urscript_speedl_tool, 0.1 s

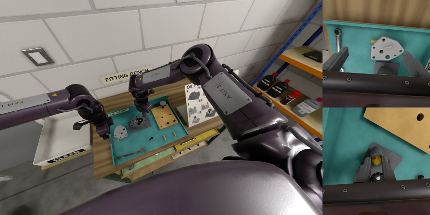R -109 608 413, 0 100 0, 82 0 -57, 20. L -282 558 256, 0 100 1, -39 0 92, 110. Base. Camera 1487, 0 79 61, 100 0 0

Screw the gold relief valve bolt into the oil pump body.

speedl(in_tool([0.000, 0.000, 0.000, 0.00, 0.00, 0.00]), a=5) # right
rq_move(254) # right
speedl(in_tool([0.000, 0.000, 0.000, 0.00, 0.00, 0.00]), a=5) # left
rq_move(0) # left
set_base([0.000, 0.000, 0.00])
